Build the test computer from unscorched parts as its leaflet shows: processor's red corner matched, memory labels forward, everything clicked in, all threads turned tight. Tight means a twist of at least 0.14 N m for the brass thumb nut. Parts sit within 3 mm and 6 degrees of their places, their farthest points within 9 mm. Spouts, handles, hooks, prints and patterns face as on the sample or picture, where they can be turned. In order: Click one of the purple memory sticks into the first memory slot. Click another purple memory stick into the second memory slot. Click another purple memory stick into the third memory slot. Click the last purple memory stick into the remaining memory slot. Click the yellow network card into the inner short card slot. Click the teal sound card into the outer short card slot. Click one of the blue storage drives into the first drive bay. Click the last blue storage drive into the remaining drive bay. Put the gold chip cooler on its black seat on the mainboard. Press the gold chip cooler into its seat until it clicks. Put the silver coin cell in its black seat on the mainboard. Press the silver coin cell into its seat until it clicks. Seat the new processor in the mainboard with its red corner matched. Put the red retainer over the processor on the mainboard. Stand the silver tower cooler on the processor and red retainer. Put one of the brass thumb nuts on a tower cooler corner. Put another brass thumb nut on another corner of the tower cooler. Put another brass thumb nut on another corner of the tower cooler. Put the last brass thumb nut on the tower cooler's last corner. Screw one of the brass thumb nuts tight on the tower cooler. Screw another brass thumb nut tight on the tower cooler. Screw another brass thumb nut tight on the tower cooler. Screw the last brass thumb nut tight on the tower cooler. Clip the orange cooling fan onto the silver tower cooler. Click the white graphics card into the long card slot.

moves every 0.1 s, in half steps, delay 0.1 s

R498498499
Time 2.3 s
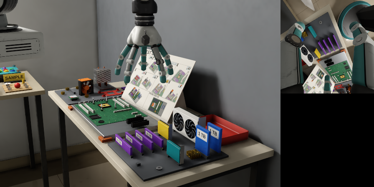C517 R503564503500600500439500579159t500410647i585472647m553573647r447573647l415472647e433427502

Ri502499499l498499499
Ri510497495l490497495
Ri519494490l481494490
Ri518494489l482494489
Ri517495487l483495487
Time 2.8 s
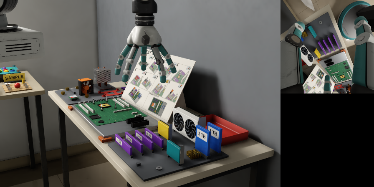C517 R503564503500600500439500579159t500410647i603466638m553573647r447573647l397466638e433427502

Ri509497492l491497492
Ri509497492l491497492
hold
Ri504499496l496499496
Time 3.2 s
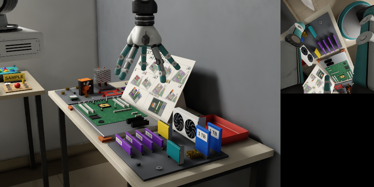C517 R503564503500600500439500579159t500410647i612464630m553573647r447573647l388464630e433427502

R500504500500506500500t500504500m498497500r502497500
R504512501500514500500t500507500m496494500r504494500
R510528506500528500500t500510500m494492500r506492500
R518544509500546500500t500510500m494492500r506492500
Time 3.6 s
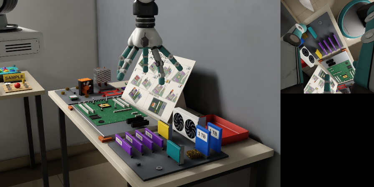C517 R504566504500600500445500584152t500416647i613464629m549568647r451568647l387464629e435428502

R524558511500558500500t500508500m494492500r506492500
R528566515501566498500t500506500m494492500r506492500
R528570515501572498500t500505500m494491500r506491500
R527570515500574500500t500506500m494491500r506491500
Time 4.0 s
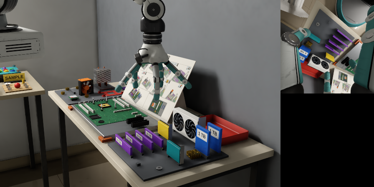C517 R510582507500600500496500600125t500427647i613463629m541556647r459556647l387463629e449438504

R528570515500574500500t500507500m494491500r506491500
R528570515501572498500t500508500m493491500r507491500
R527570515501572498500t500508500m493491500r507491500
R528570515499572497500t500508500m493491500r507491500
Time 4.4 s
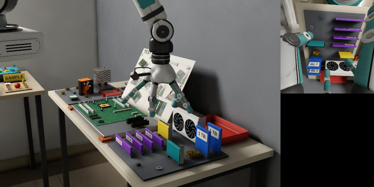C517 R517598511500600500550500586101t500437647i613463629m533545647r467545647l387463629e461451507

R527566515498568499500t500508500m493491500r507491500
R525558514501562498500t500508500m493491500r507491500
R518544509501548498500t500509500m493491500r507491500
R510528506501532498500t500509500m493490500r507490500
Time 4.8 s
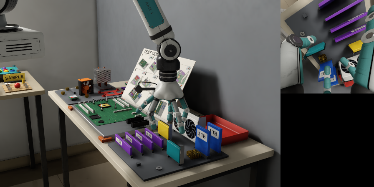C517 R523612514500600500584500555076t500447647i613463629m525534647r475534647l387463629e468463509

R503514503501518498500t500510500m493490500r507490500
Rt500511499m493490499r507490499
R498498499t500511499m493491499r507491499
Rt500511500m493491500r507491500
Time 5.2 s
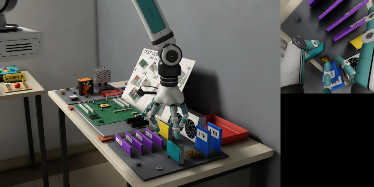C517 R524614514500600500588500548048t500461646i613463629m516523647r484523647l387463629e469465509

Rt500511500m497496500r503496500
Rt500511500m497496500r503496500
Rt500511500
R498496499t500504498i499500501m497495498r503495498l501500501
